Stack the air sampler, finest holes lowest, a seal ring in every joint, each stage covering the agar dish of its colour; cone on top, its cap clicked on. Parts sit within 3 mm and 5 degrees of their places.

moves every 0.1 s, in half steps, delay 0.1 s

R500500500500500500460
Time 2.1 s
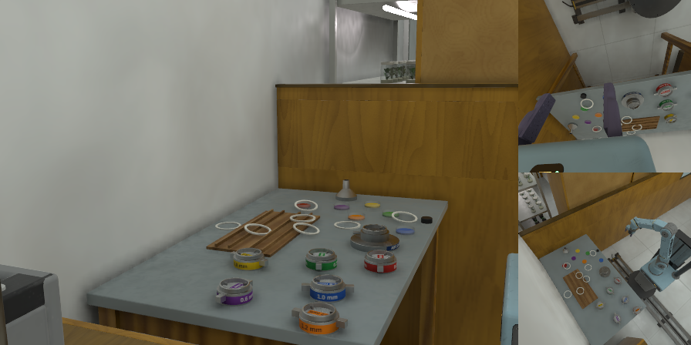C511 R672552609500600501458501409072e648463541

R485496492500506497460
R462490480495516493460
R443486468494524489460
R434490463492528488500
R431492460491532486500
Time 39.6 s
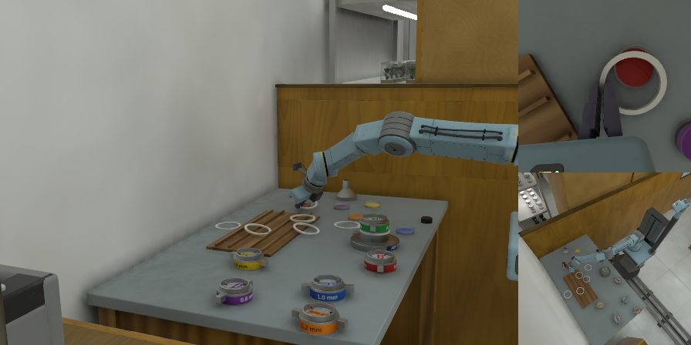C511 R532620724463577552570487570005e593550635

R521466444494496500500
R531468423492496500500
R535472410492494500500
R536476403492494500500
R537478407490494499500
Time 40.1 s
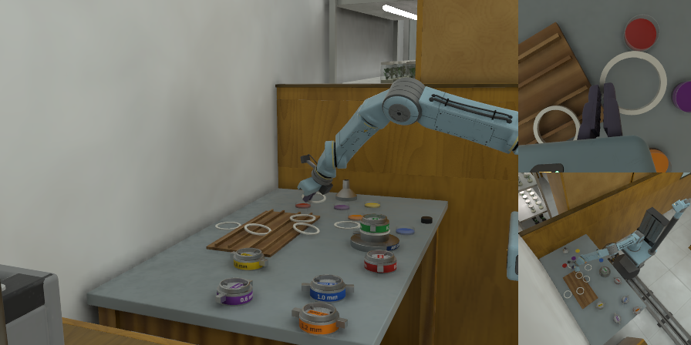C511 R538611707460579547568491573005e595525626

R536480409490494499500
R530486425493494499500
R523492448494496497500
R519496458493496499500e545464537
R519492455e555464555
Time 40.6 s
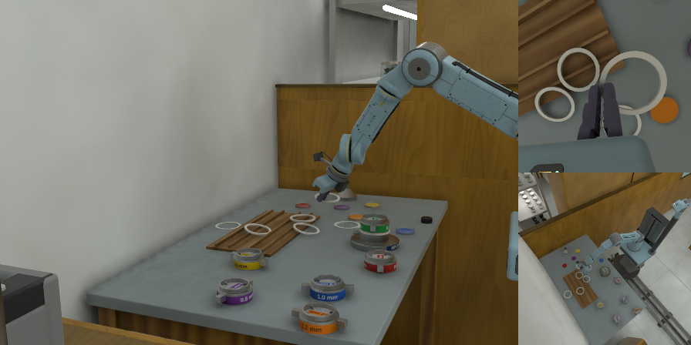C511 R546607686458582539564496577005e606505627

R525486448494496500500e556462545
R530486419492494500500e552462525
R536484409492494500500e547460513
R539484406490492499500e543462503
R536486406490492499500e534466495
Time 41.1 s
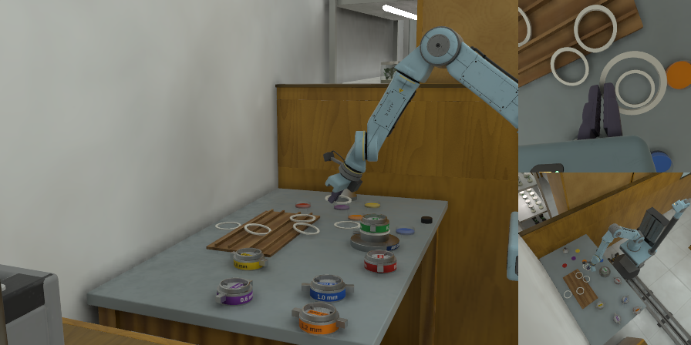C511 R555603665456584531560501580005e623492637

R539488403490494499500e528468490
R537488405490494499500e525472487
R539492406490494499500
R537494407491494498500e518482492
R536496409493494499500
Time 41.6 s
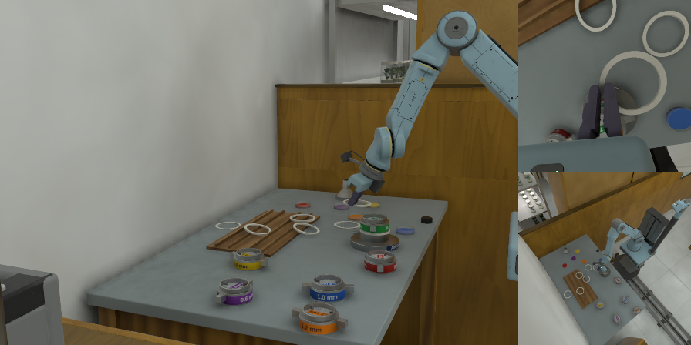C511 R564600641455587521555508583005e629486634

R531500423493496499500
R525502439
R515502462499498499500
R505502486
hold
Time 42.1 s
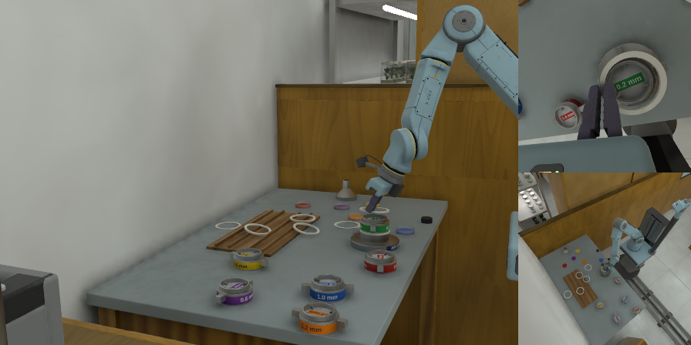C511 R571600623455588516552511585005e630484632

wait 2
R500500500
R500502500
R500508500499500501500
R500516500
R499516499
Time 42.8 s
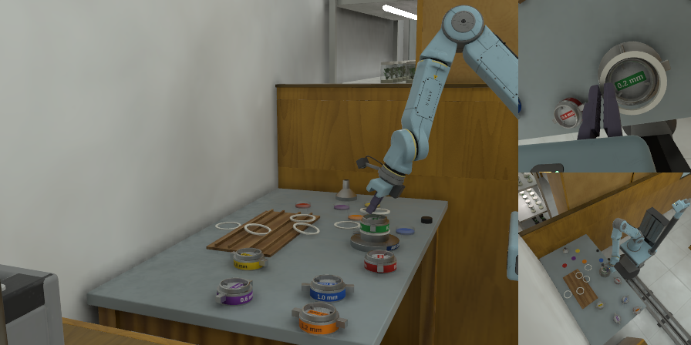C511 R571601622455588516552511585005e630485633

R497514497
R499510499
R500508500
hold
R500502500
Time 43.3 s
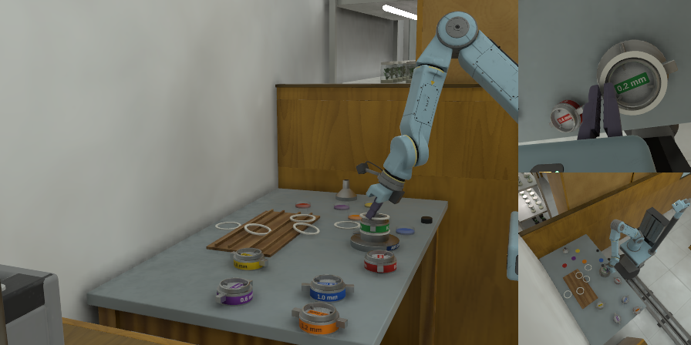C511 R571604622455588515552512585005e628488636

hold
hold
R500500500500500500510
hold
hold
hold
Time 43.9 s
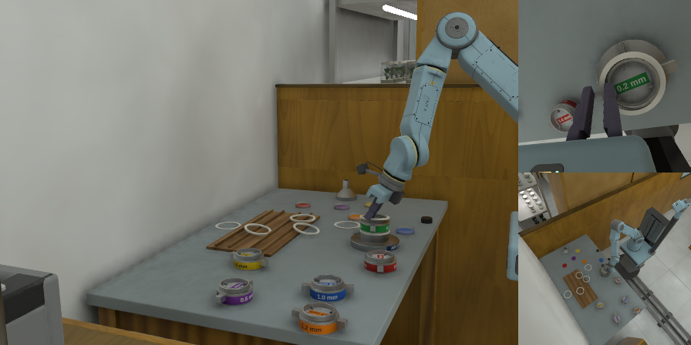C511 R571604622455588515552512585016e628488636

hold
R501500501
R502500504
hold
hold
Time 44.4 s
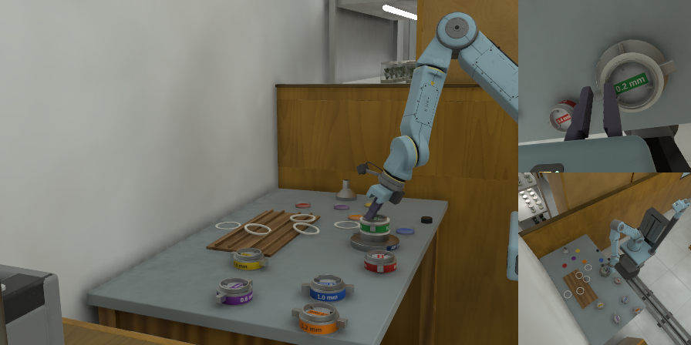C511 R571604623455588515551512585016e628488636

R500498500500500500503
R500488500
R499476501
R486466509501500501500
R467462522503500503500
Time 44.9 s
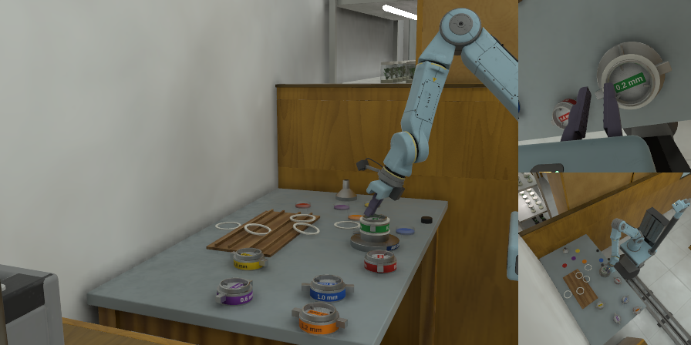C511 R571601623455588515552512585019e629486634

R447468538506500505500
R428474553508502510500
R417480560508502510500
R414484563510500509500
R411486563512500511500
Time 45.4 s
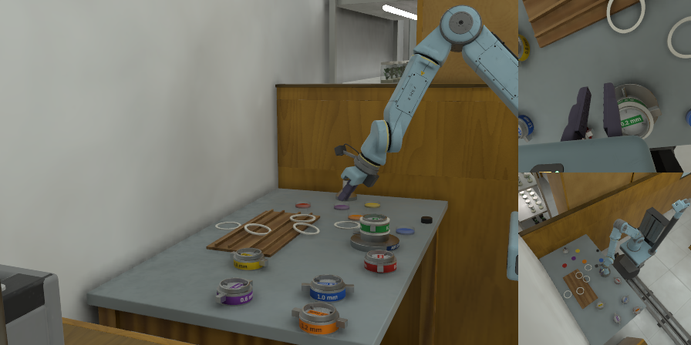C511 R553593636449583521552510585019e628484630

R414490563509500511500
R413492564511502512500e464540513
R410494564512502511500e461546516
R410494564512500511500e460548512
R413496564512500514500e458552508
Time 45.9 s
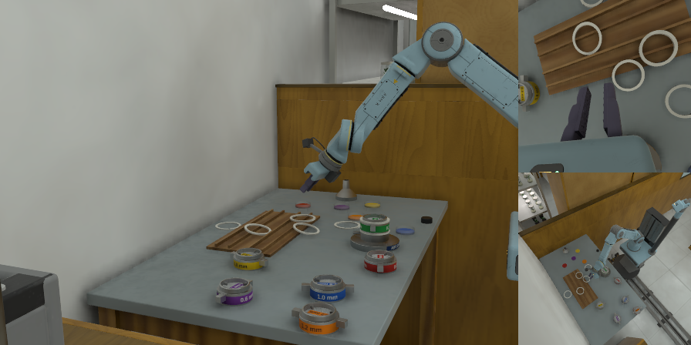C511 R529590654442576530552506585019e618494631

R414496563512502514500e456556507
R411496563511502512500e455562505
R410498564511500512500e455570508
R411500563512500511500e460582521
R417500560510500509500
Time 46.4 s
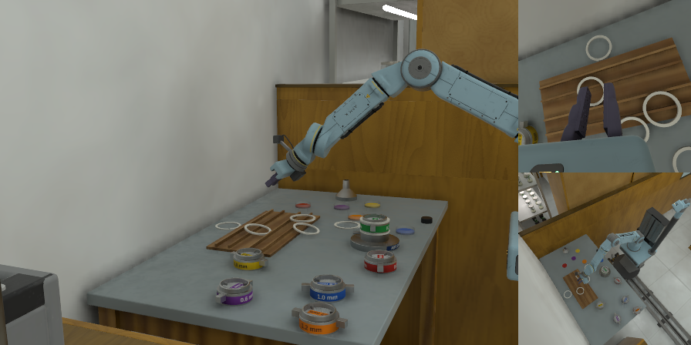C511 R505589670434565537551503586019e606510632

R424500558508502510500
R436500550506502508500
R443498543506500505500
R451500537504500504500
R462500530503500505500
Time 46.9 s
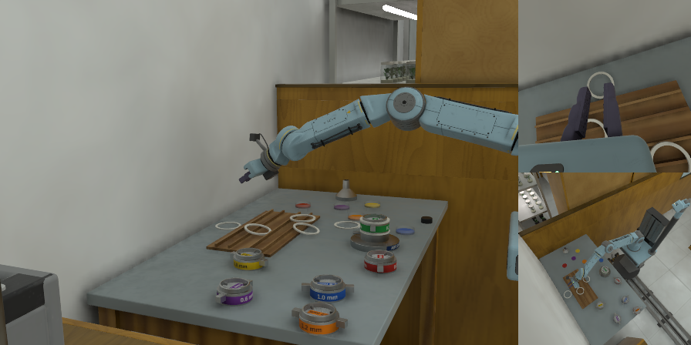C511 R487589683430558542552500586019e599535641

R467498522503500505500
R478502518
hold
R499504504
hold
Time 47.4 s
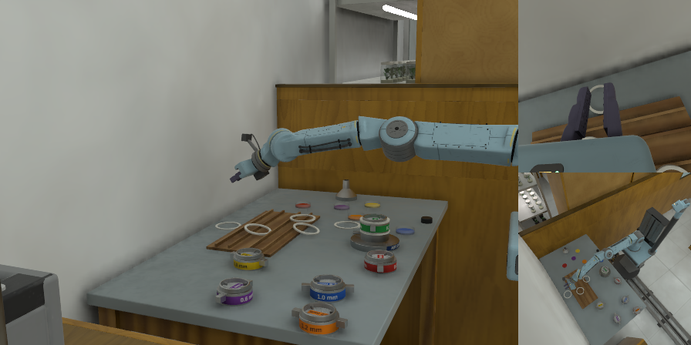C511 R481589688429556543552500585019e594555637

hold
hold
R500508500e499510499
R500522500e499524499
R500538500e499538499
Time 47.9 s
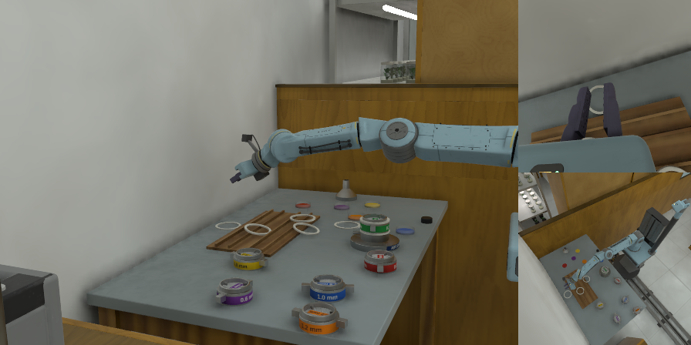C511 R481591688429556543552500585019e594556637

R500548500e500548500
R500556500e500554500
R500558500e500554500
R500552500e500550500
R500544500e500546500
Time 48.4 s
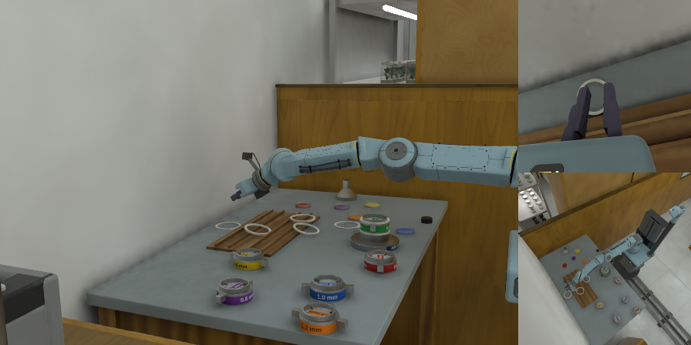C511 R481605688429556543552500585019e594569637

R501542501e500544500
R500542500e500544500
R500532500e500538500
R500518500
hold
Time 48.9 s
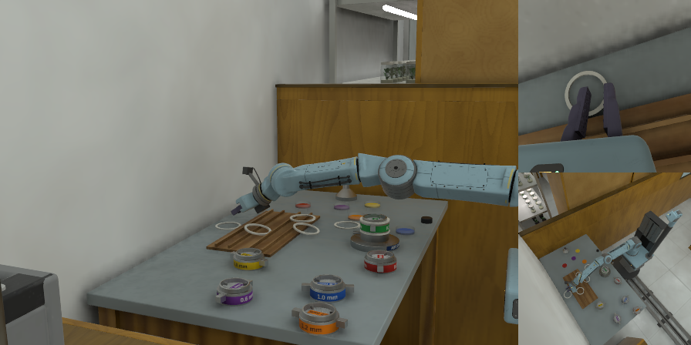C511 R481615688429556543552500585019e594581637

hold
hold
hold
R500502500
R500512500
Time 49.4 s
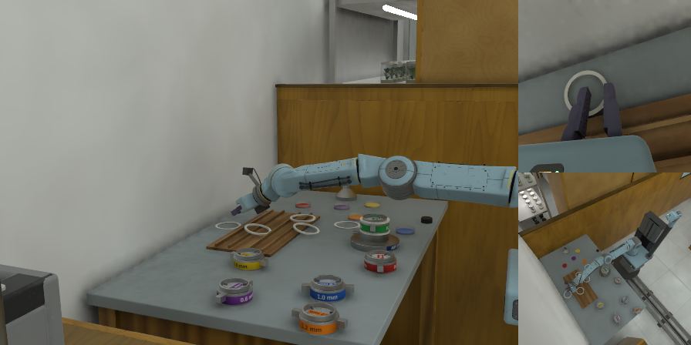C511 R481615688429556543552500585019e594581637

R500522500
R500526503501502499500
R500524503
R499520499
R500516500
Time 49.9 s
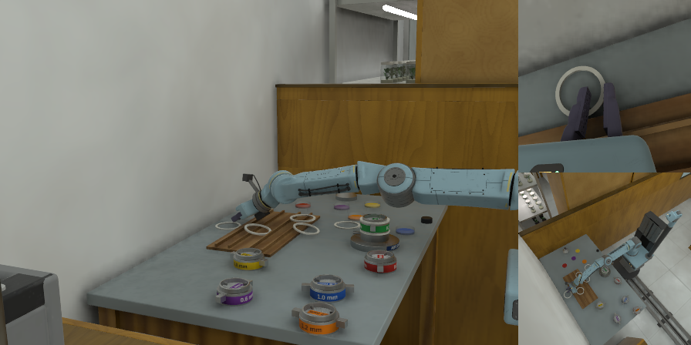C511 R481621688430556544553499585019e593586635

R500512500
R500510500
R500506500
hold
hold
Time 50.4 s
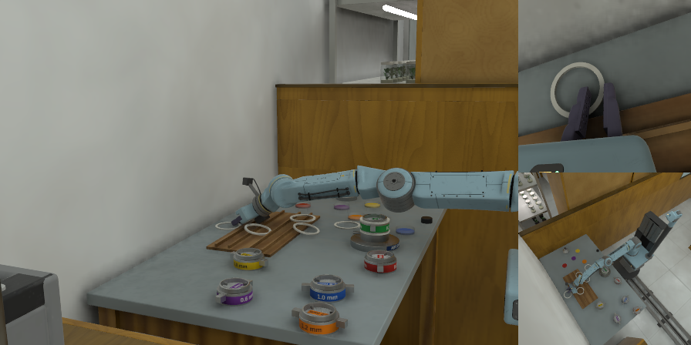C511 R481623688430556544553500585019e592589634

hold
R500500500500500500481
hold
hold
hold
hold
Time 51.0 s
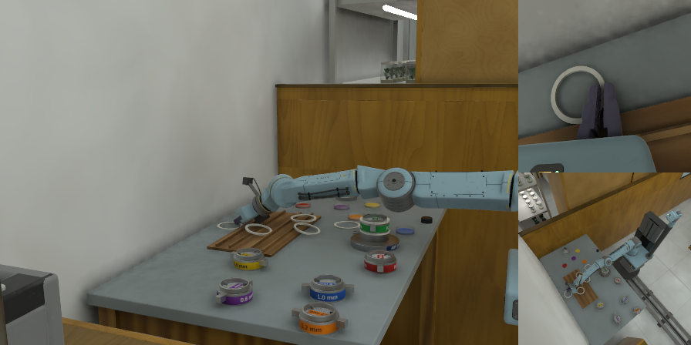C511 R481623688429556544553500585005e592589634

hold
R501502501500500500500
hold
hold
R500502500500500500500
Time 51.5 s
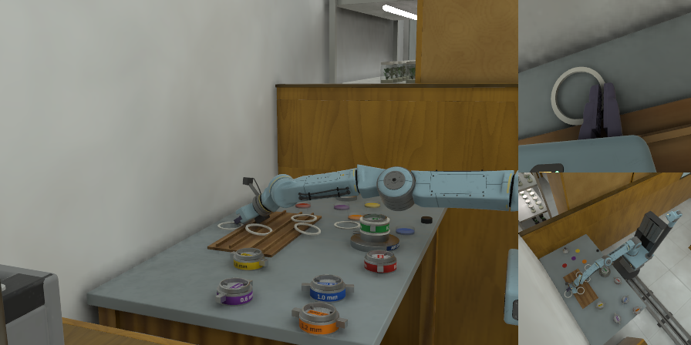C511 R481623688429555544553500585004e592588635

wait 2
R500496500
R500488500
R500480500
R501476499
R505474491500502500500
R513472482500504500500
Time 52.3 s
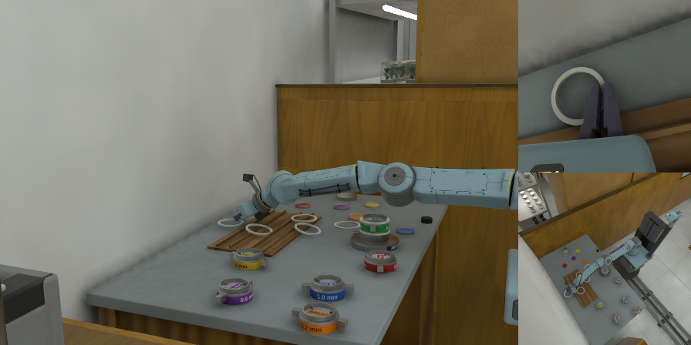C511 R481620688430555544553500585004e593584636

R524476473500506500500
R532482470500508500500
R538484464500508500500
R546484455499510499500
R553486450499514499500e510408444
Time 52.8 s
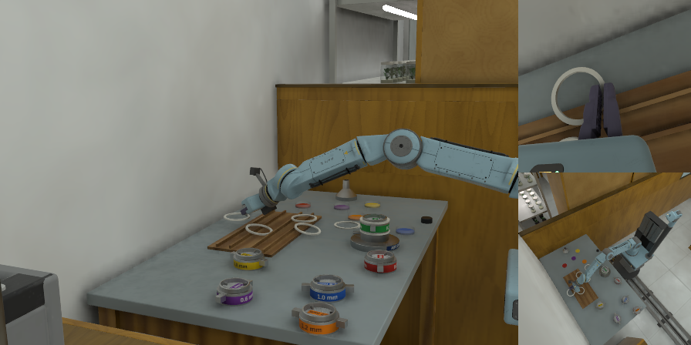C511 R488614681432555548557499582004e597559635

R559488443499516499500e510418441
R563490436500518500500e514424437
R568492430501520499500
R571496427500522497500
R571498427499522499500
